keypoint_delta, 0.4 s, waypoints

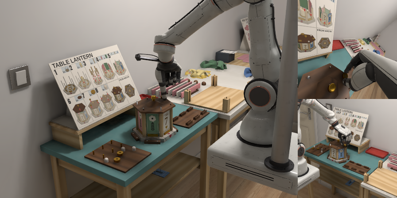R 49 551 1510, 0 100 0, 13 0 99, 6, tips 16 47 177, 26 87 178, 9 63 99, -14 58 89, -30 57 80. Base. Camera 720, -1 35 94, 100 3 0

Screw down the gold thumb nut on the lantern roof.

R500500500498500493500500506t506495499i496506499m500500499l500500500 B500500500
